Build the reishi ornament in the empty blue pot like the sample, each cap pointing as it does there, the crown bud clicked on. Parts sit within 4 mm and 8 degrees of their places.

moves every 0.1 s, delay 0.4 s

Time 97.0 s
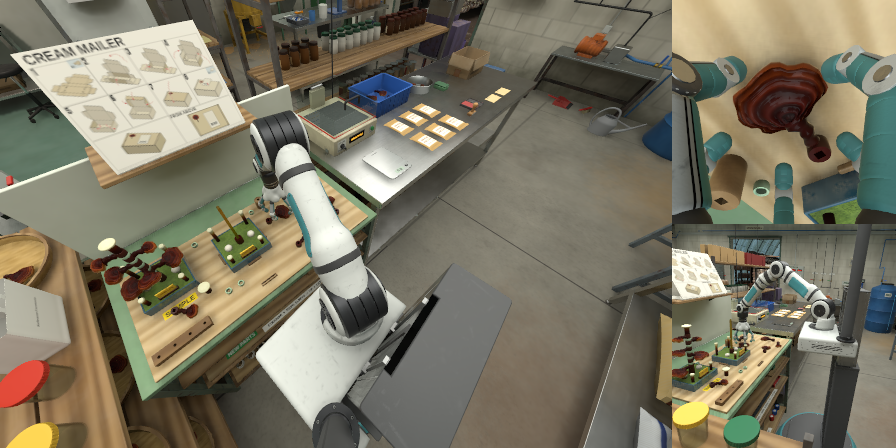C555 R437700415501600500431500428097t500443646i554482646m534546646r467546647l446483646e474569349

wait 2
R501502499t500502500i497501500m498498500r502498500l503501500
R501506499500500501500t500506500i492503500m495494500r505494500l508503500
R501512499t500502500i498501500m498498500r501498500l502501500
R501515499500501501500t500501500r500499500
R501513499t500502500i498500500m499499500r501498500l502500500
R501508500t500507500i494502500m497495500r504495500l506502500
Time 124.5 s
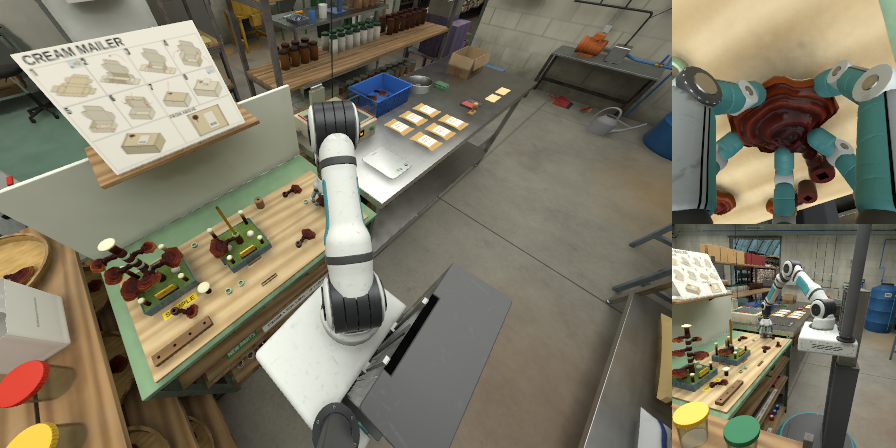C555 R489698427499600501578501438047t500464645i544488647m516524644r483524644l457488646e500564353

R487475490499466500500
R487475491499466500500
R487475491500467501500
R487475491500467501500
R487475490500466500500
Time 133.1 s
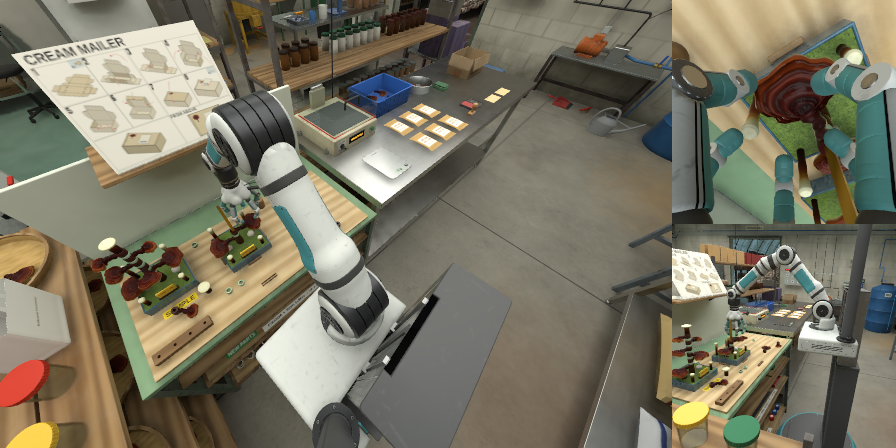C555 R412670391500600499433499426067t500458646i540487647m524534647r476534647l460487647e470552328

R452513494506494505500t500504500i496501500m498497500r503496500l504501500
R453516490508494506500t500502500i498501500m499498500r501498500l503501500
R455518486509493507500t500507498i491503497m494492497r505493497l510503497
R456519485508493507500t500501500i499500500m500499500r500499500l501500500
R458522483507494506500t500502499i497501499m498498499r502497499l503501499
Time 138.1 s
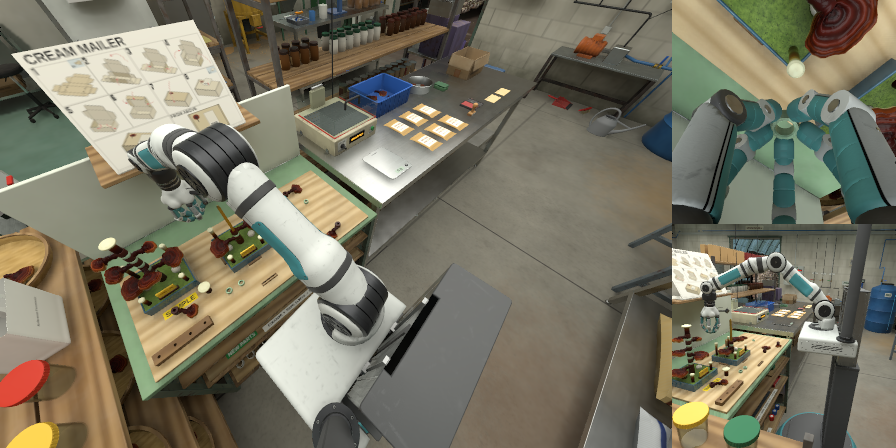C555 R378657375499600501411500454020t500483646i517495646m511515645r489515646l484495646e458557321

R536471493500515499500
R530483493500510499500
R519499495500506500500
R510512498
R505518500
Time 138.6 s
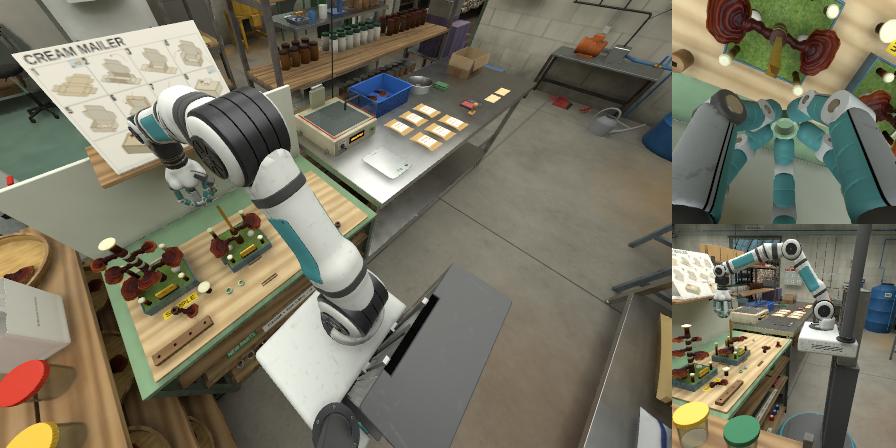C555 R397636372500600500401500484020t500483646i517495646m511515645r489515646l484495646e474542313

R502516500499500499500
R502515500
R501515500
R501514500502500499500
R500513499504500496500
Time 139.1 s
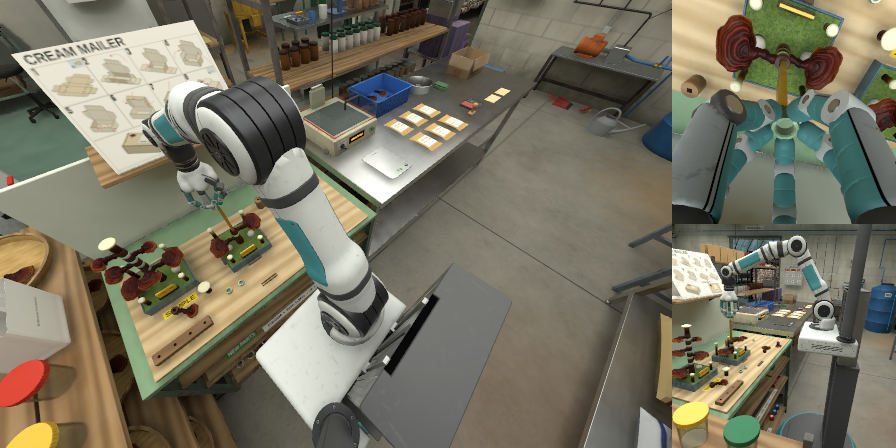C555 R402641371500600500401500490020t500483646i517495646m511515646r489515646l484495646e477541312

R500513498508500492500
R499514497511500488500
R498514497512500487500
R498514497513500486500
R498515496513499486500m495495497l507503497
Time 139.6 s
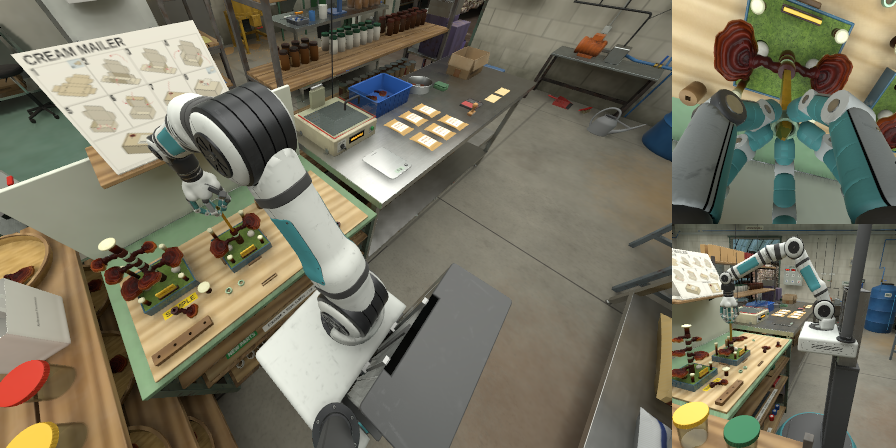C555 R402649371507600506401508490020t500483646i517495646m511515646r489515646l484495646e472543312

R497516496513499486500
R498517497513500487500
R498517497513500487500i494502498m497497499r506496497l509505495
R498518497513500487500
R499520498511500487500i496503498m499499500r505496497
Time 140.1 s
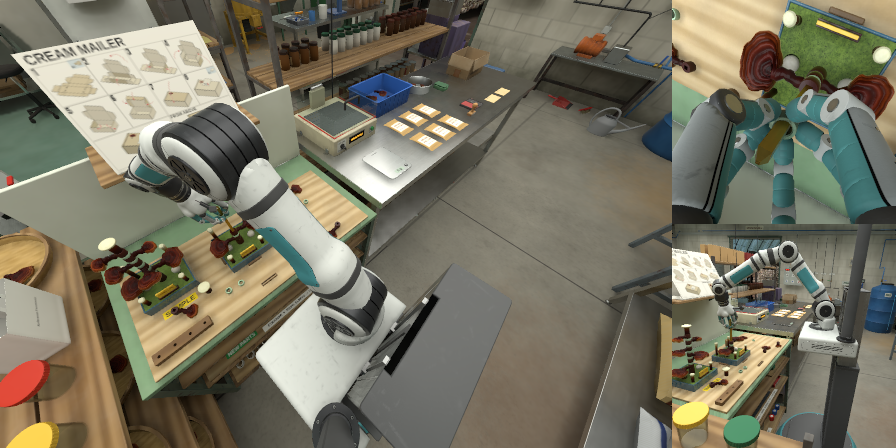C555 R401656370532591528406535494019t500482646i516494645m509514644r488514646l482494647e460550311

R500525498507500492500
R500529499m500499500r503496498
R501526499i498503499r502496498l512507493
R501520499t500507497i498502499r502497499l509505495
R500512499t500502499i499501500r501499500l503502499
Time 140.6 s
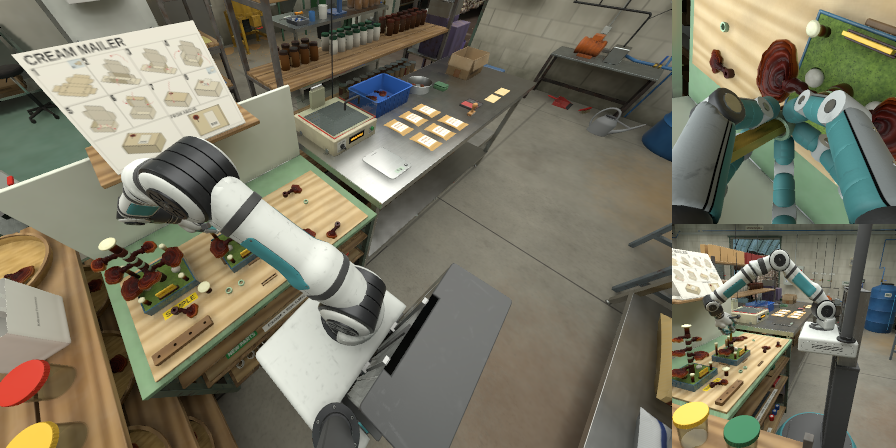C555 R401665370550574544416554504019t500480647i514493645m509513644r490514645l480492648e448561311

R500507499t500499500i500499500m499500500r500501500l499500500
Ri501500500m500501500
Rr500501500
Rt500500499i501500500m501502500r499501500l500500499
Rt500498499i503499500m502503500r498503500l498500499
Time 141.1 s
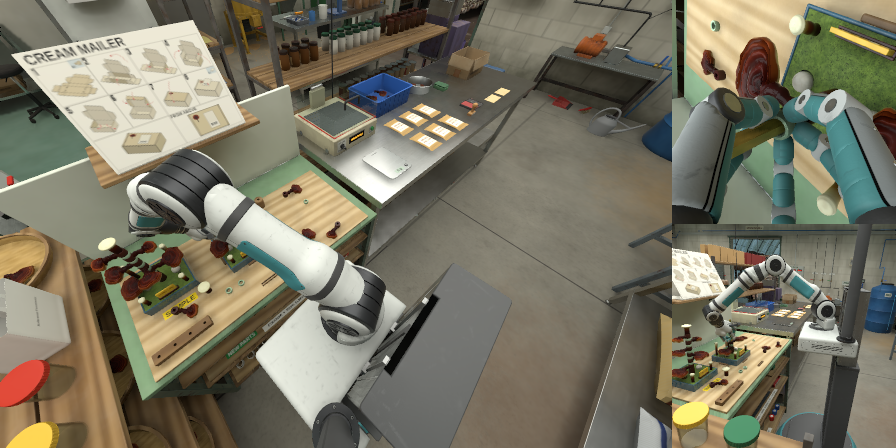C555 R401674370550574545416554504020t500479648i515493645m509512644r489514645l479491648e444565312

Rt500494499i508498501m505507501r495506501l494499499
Rt500490499i512498501m508510502r493510501l491499498
Rt500490499i514497501m509512502r492511501l490498499
Ri510498501m507508501l494499499
Rt500497500i506499501r497504501
R501497499m502502500
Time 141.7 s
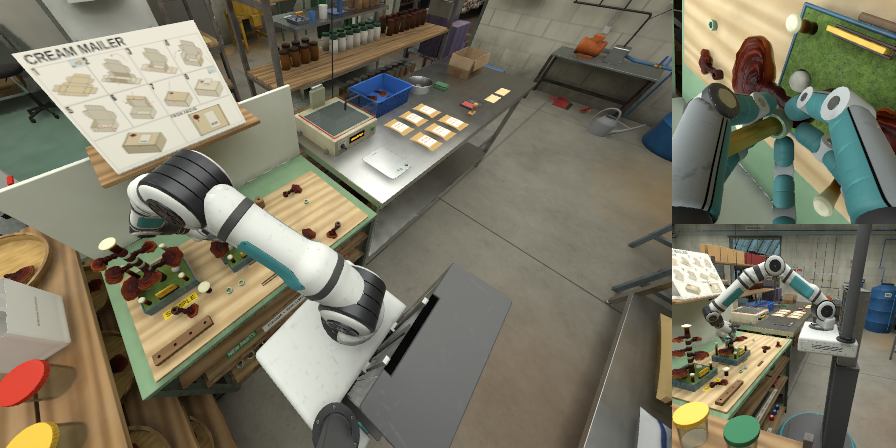C555 R401675370550574545416554504030t500474647i520491645m512517645r487518645l475491647e445565312

R499492497
R495484494t500497500i504499500m502503500r498503500l497499500
R491474489499499501500t500494500i507498500m504506500r496506500l494498500
R492470483498497502500t500491500i510497500m506508500r494508500l491497500
R499474476497495503500t500491500i510497500m506508500r494508500l491497500
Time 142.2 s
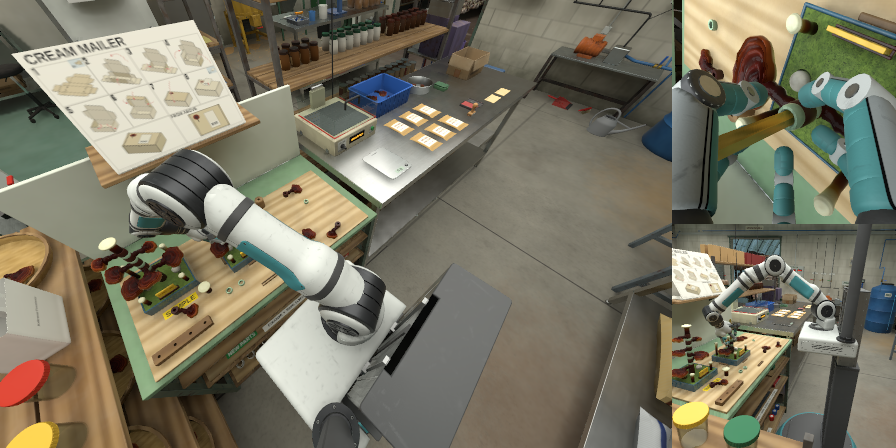C555 R401674369550574545416554504052t500465646i531490647m520527646r480527647l468489646e445565311

R511486472495492505500r496505500
R526500472493489506500
R540512477492488507500
R547519489491488507500
R550521501490488506500
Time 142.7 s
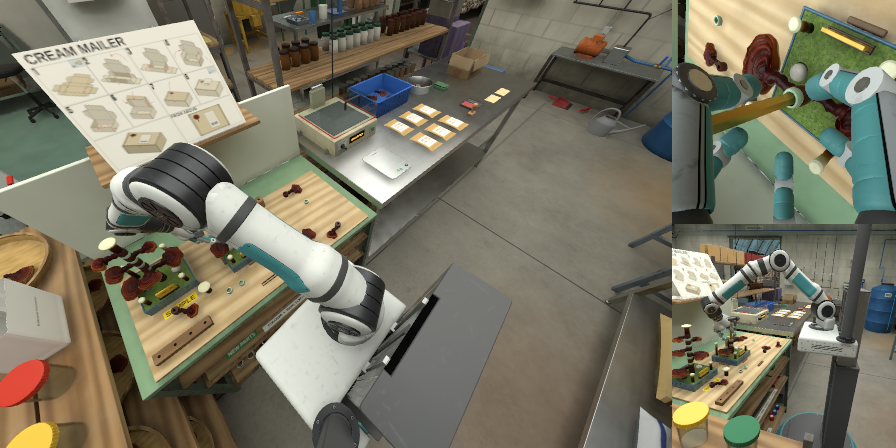C555 R398662361545577545414551497072t500456646i541486647m526535646r474536647l459486646e452555304

R550522510490487506500
R548522516490487506500
R547522521489487505500
R545522524489487504500
R544522526489487504500
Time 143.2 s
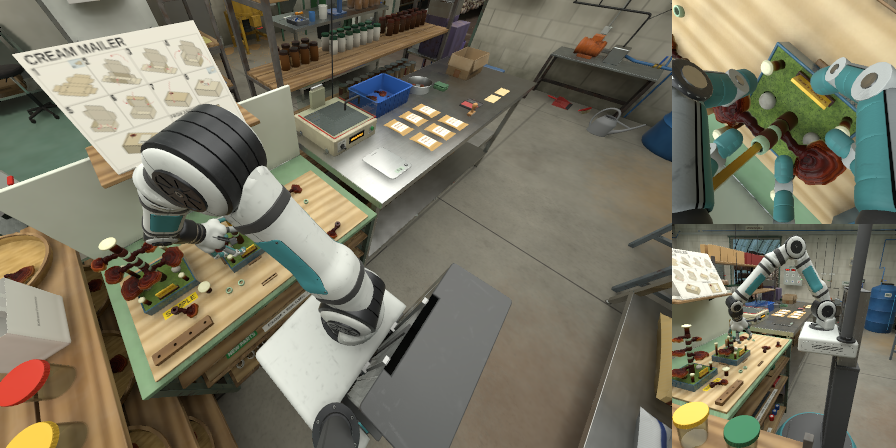C555 R419671354524588540412538470076t500454646i544486647m527537646r473537647l457486646e471541303

R542521526490487503500
R540520526491488503500
R536519525491489502500
R535518524491489501500
R535518525491488501500
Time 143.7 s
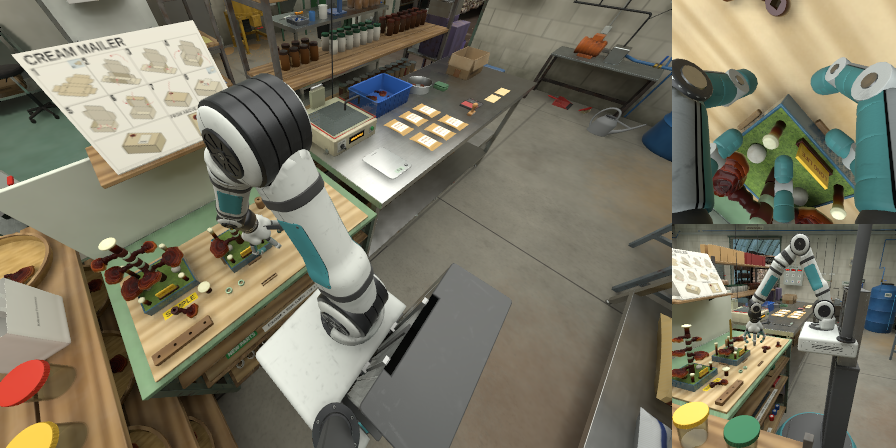C555 R442683365508597525420521443076t500454646i544486647m527537646r473537647l457486646e481539313

R535518524491488501500
R533518524491489500500
R528515520494492500500
R520510513497496500500
R511505506
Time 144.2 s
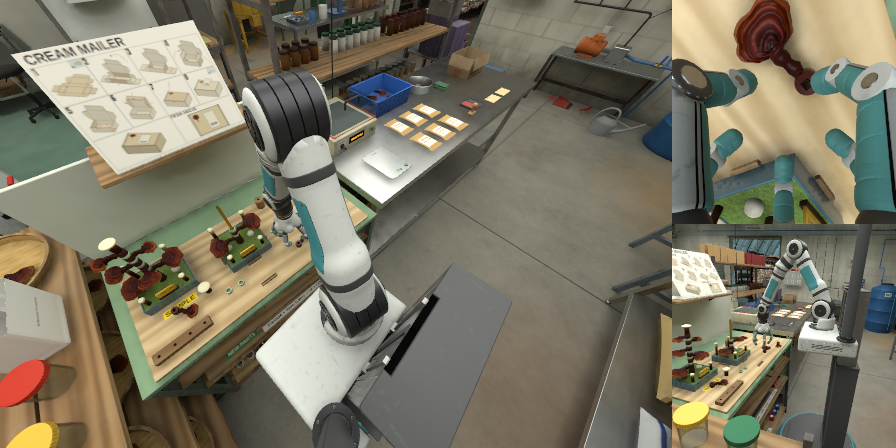C555 R461694378501600508434507425076t500454646i544486647m527537646r473537647l457486646e487545329

hold
hold
hold
hold
hold
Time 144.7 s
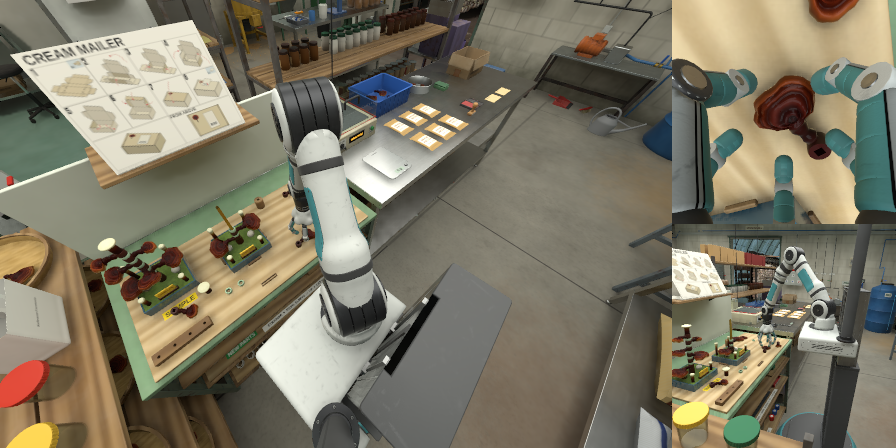C555 R472700385500600500441500419076t500454646i544486647m527537646r473537647l457486646e490550337

R500499499
hold
hold
hold
R500503500500499500500i499500500r501499500
R500507500t500504499i494502498m496495499r504495498l505502499
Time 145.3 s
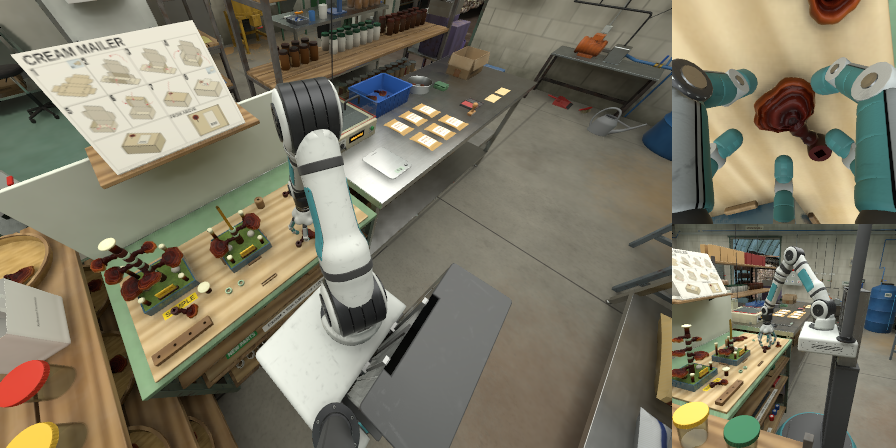C555 R472700385500600500441500419076t500454646i544486647m527537646r473537647l457486646e490550337

R501512499500499500500t500501500i499501500m499499500r501499500l501500500
R501515499t500502500i498501500m499498500r502498500l502501500
R501513500t500504499i494502499m496495499r504494499l506502499
R501508500t500502500i498500500m499498500r502498500l502501500
R501503499t500504501i496501501m497496501r503496501l504501501
R501501499t500506501i495502501m496495501r503496501l505502501
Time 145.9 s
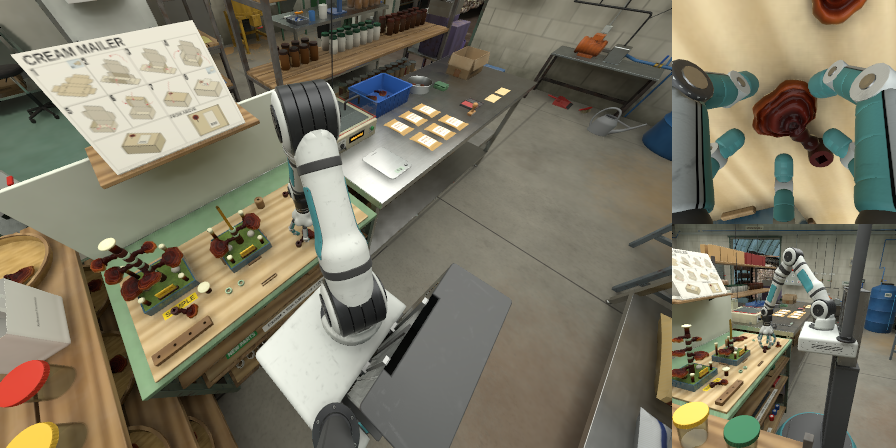C555 R472704385500600500442500418071t500456646i541487646m525535646r475535646l459486646e489553340

Rt500510500i491503500m494492500r505493500l509503500
Rt500511500i489504500m493491500r506491500l511504500
R500499499t500511500i500500499m499498500r503495500l499500500
Rt500504500i501500499m500500499r500500499
Ri496502499m497497499r502497499l504502499
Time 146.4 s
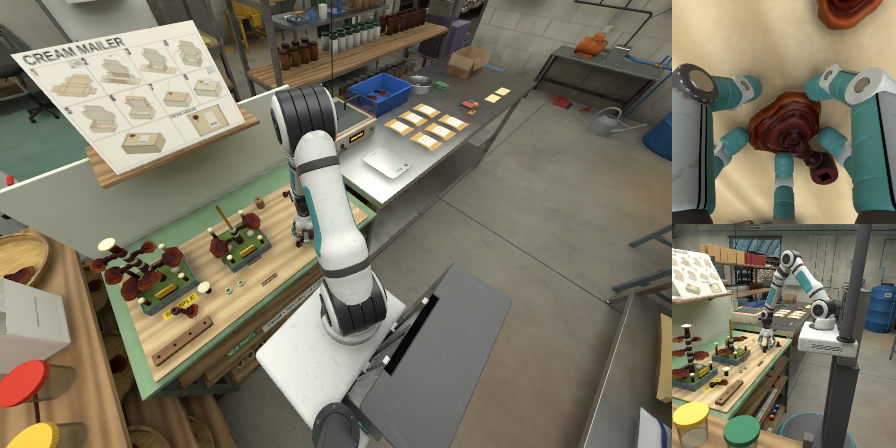C555 R472708385500600500442500418058t500462647i536488647m522530647r479529647l464488647e488554342

Rt500501499i490503498m494492497r505493497l510504498
Rt500504498i488504497m493490497r507491497l512504497
R501499499
hold
R501500500
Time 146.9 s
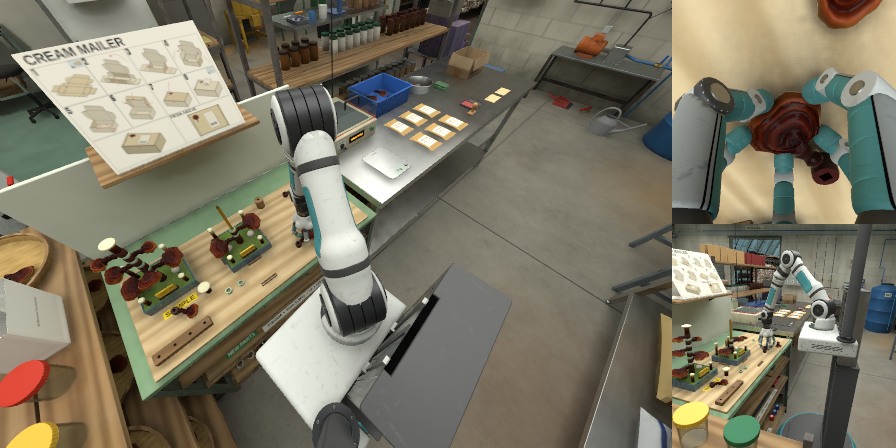C555 R471708385500600500442500418046t500472646i534489647m520527647r481526647l466489647e488554342

Rt500501499i490506496m494492496r506492496l509505496
Rt500502499i489506496m493491495r507491495l511506496
R501500499t500503499i487506495m492490495r507490495l512506495
Rm492490495r508489494l513506495
hold
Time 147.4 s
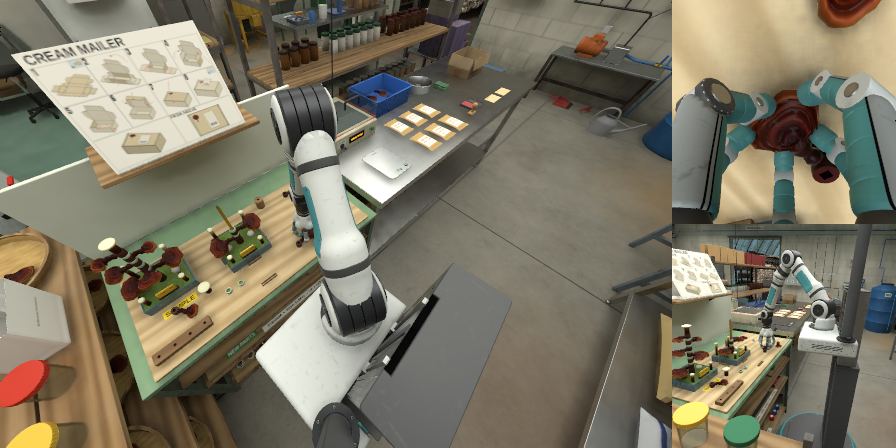C555 R471707385500600500442501418039t500476644i531488647m518524647r483524647l469488647e488554342

R501496499i487507495
R500490498500501500500
R495477496500508500500r507491496l512508495
R489464494500517500500
R483455490500524500500
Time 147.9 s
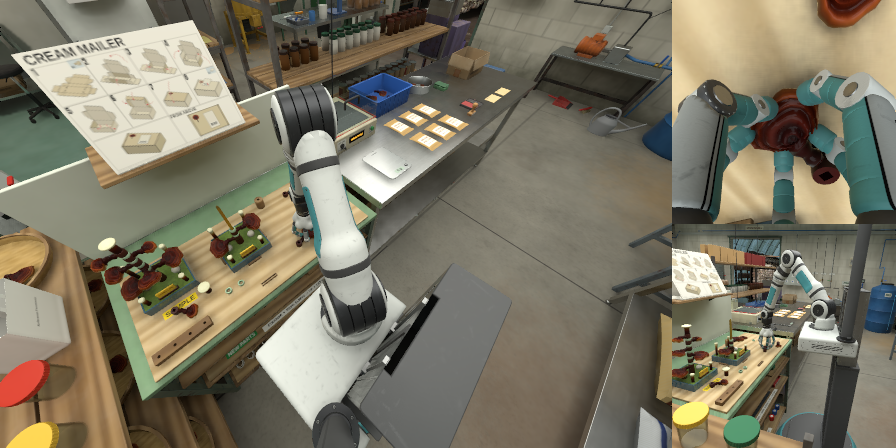C555 R471707385500600500442501418036t500478644i531487647m517523646r483522646l470487647e488554341

R478452487500529500500
R474452486500531500500
R472454485500531500500
R470455484500531499500
R469455484499532500500r508492495
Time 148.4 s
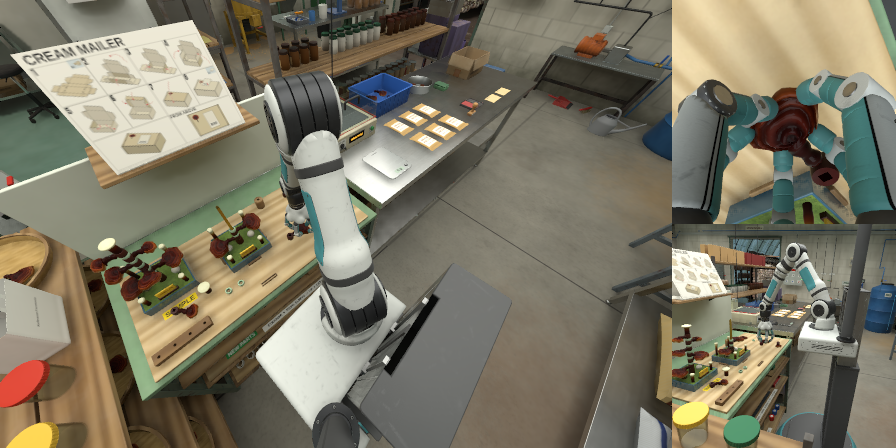C555 R464688381501600501418501442036t500478644i531487647m517523646r483522646l470487647e490543327

R468456484499532500500
R468457485499532500500
R466457486500531500500i486508494
R465458486500531500500
R464461484499532500500
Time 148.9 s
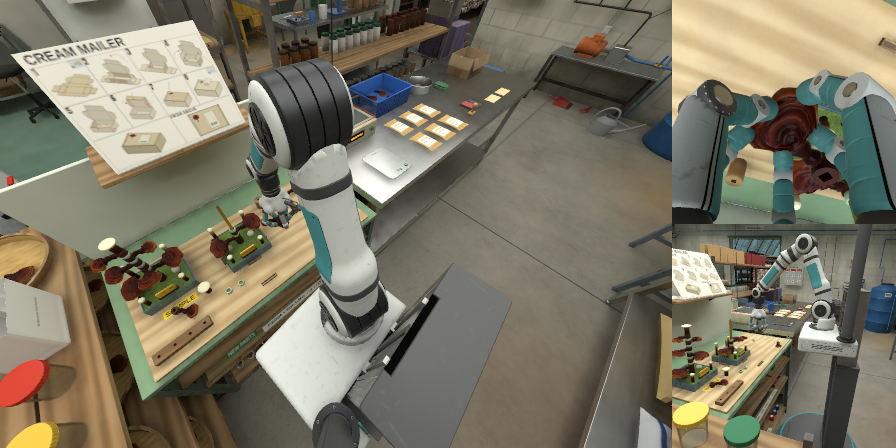C555 R448664373502600500400502497036t500478644i531487647m517523646r483522646l470487647e492535310

R462464484499532500500
R460472483499529500500
R460482482499526500500
R469491484499519500500
R480497489500509501500r507492496
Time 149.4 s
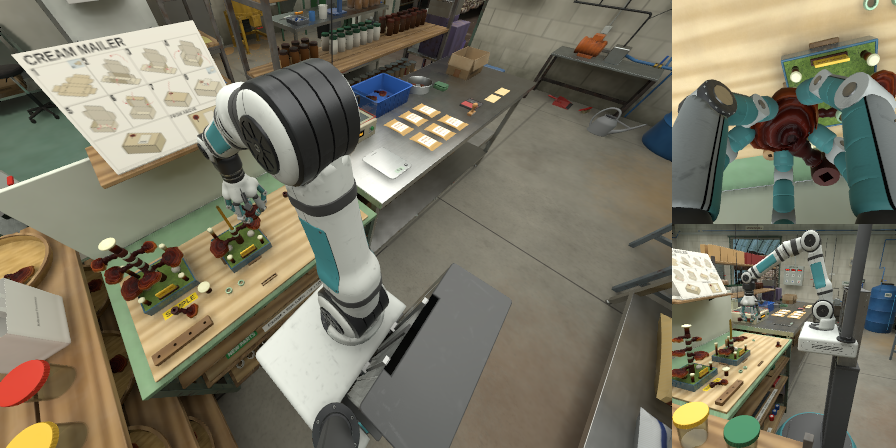C555 R428642365503600499415503553036t500478644i531487647m517523646r483522646l470487647e492534303

R491499495500503501500
R498500498m493492496
R501500500
hold
hold
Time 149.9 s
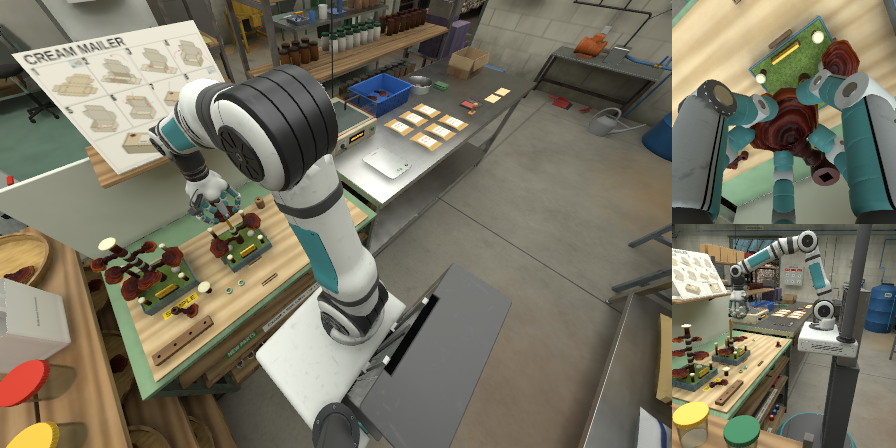C555 R413637359503600498433503574036t500478644i531487647m517523646r483522646l470487647e487535303

hold
hold
R503499501
hold
Rl513509494
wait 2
R501501501499501499500l513508494
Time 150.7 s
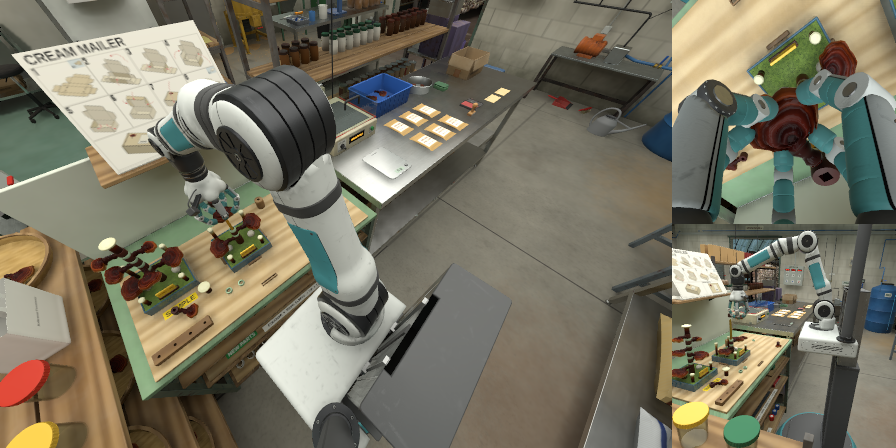C555 R413638359503600498433503574036t500479644i531487647m517523646r483522646l470487647e486535303

R500502502497502498500
R499503502496503497500
R500504501497503497500
R501507501498502498500
R502509500
R502512500
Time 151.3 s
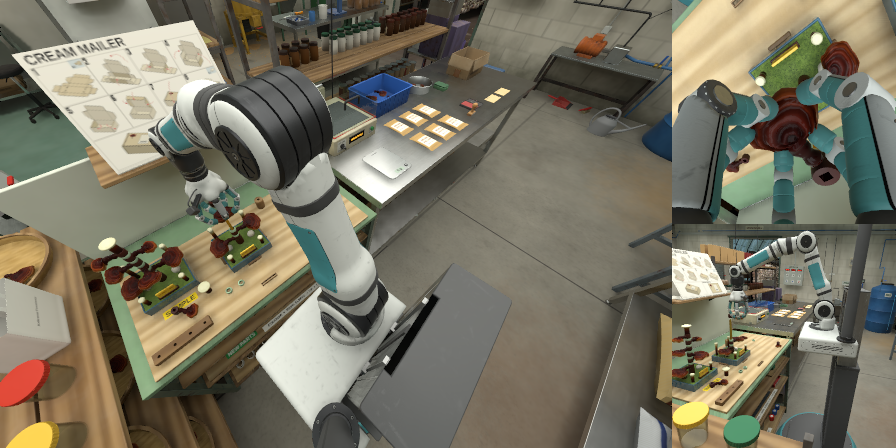C555 R413638359505600495435507576036t500479644i531487647m517523646r483522646l470487647e484536305

R502514500
R501520500
R501528500
R502533500
R502534500
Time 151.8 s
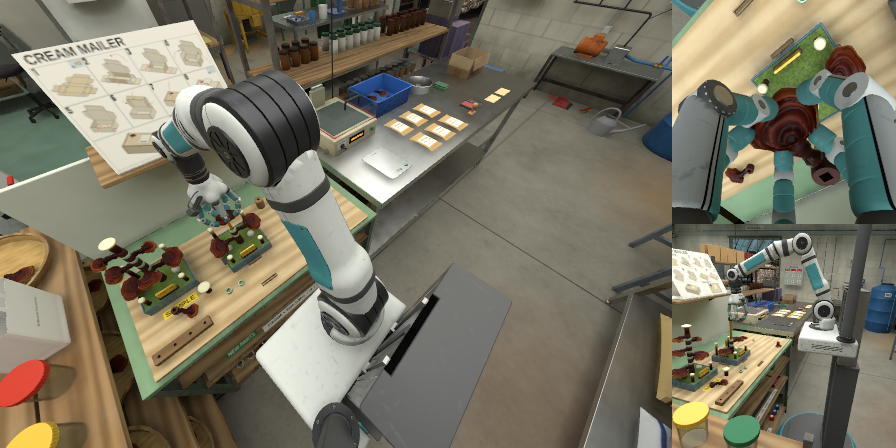C555 R413644359507599492437511577036t500479644i531487647m517523646r483522646l470487647e481538308

R502531500501500501500
R502527500
R502524500501500502500
R502523500502500502500
R502518500
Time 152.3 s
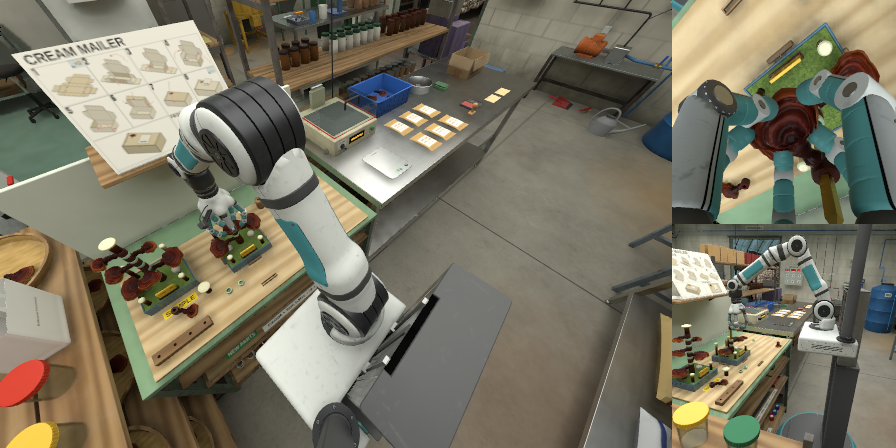C555 R413660359507599492437511577036t500479644i531487647m517523646r483522646l470487647e475542312

R502513499i489506495m495494497r505494497l510506496
R502508499i496502499m498498499r502497499l503502499
R501503500t500499500i500499500m500499500r500499500l500499500
Ri501499500m501500500r500500499l499499500
Rt500498501i501499500l499499500
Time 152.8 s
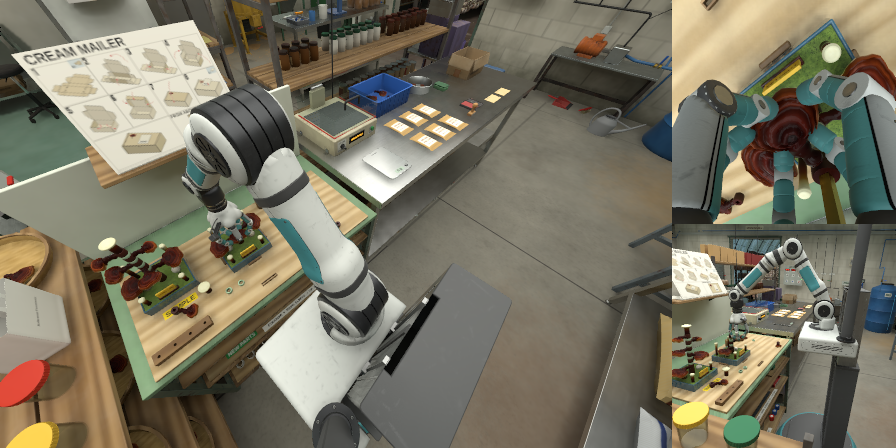C555 R413672359504600495437506577036t500479644i531487647m517523646r483523646l469488647e472544315

Rt500498500i502500500m501500499r500500499l498500500
Rt500496500i504499500m502502499r498502500l497499500
Rt500490501i506499500m504505500r495506500l494499500
Rt500485502i509499500m506509500r493509500l491499500
Rt500486502r494508500
Rt500490501i504501499m503505500
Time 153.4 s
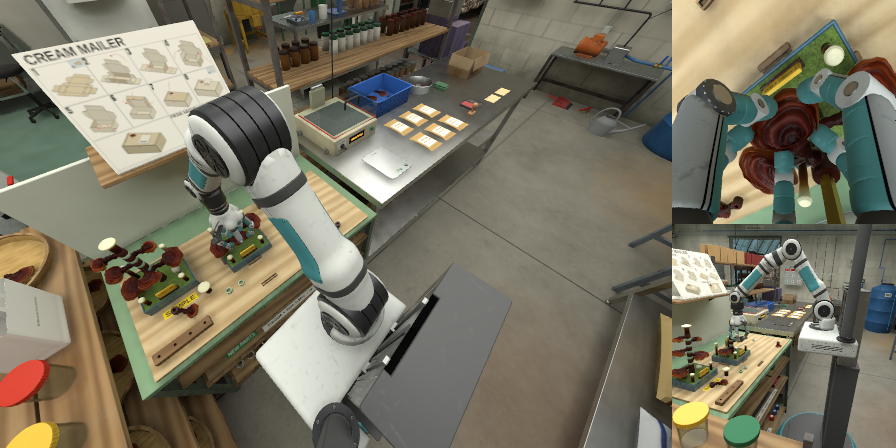C555 R413674359504600495437507577041t500477644i532486647m519525646r482525646l468487647e472545315

Rt500495501l499501500
R502495500i499501500l501501500
R501488500i500501500
R500477495500501500500t500504500i496502500m498497500r502497500l504502499
R498469487500503501500t500507500i493503500m496495500r505494500l505502500
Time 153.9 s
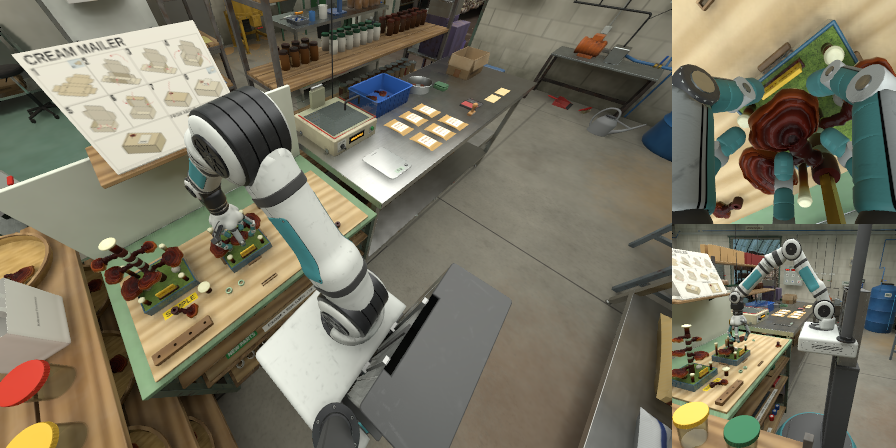C555 R413674359504600495437507577067t500460646i541486647m525534646r475534646l459486647e471545315

R495471477500504501500t500505500i490503500m494492500r506492500l505502500
R491480468501505500500t500505500i495501500m498497500r503496500l504501500
R489500463501506500500t500504500i495501500m498497500r503497500l505502500
R490520462501507501500t500501500i499500500m500500501r500499500l501500500
R491535465501508501500t500503499i494502498m496495498r504495498l506502498
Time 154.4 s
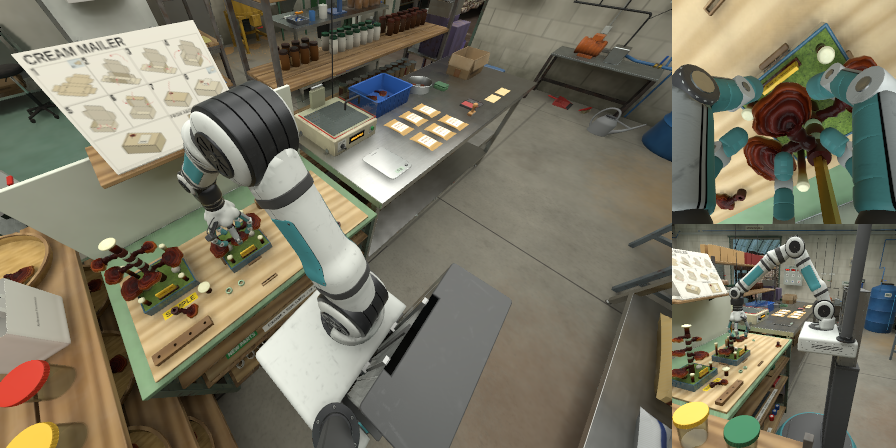C555 R412663355503600495439506579059t500463646i537488647m523531646r478531646l463488647e477540309

R492542469501508501500t500501500i499501500m499499500r501499500l502501500
R493547472501508501500i498501500m499499500r501499500l502501500
R493549474501508502500t500504499i495502499m497496499r503496499l505502499
R494547476501507502500t500500501i501500500m500500501r499501500l501500500
R495543479501507501500r499501501
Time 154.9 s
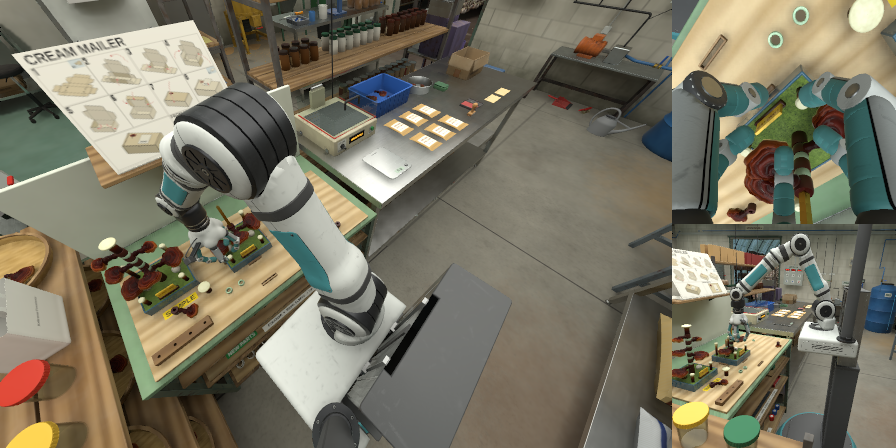C555 R406671337503600498450503586048t500467646i530490646m519526646r482525646l468490646e471541304

R497533484501505501500t500498501l498499501
R499521490m501501500
R500510495500501501500
hold
hold
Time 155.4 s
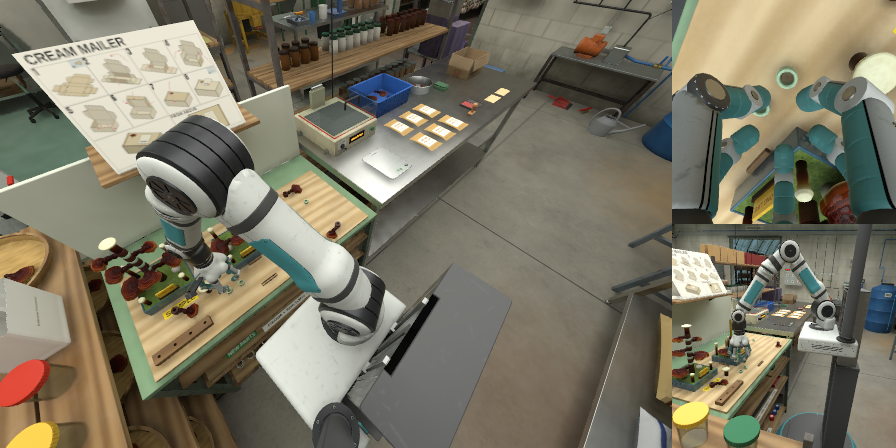C555 R402696324501600500462501592047t500468647i529491646m518525647r482525646l471491646e456551304

hold
hold
hold
hold
hold
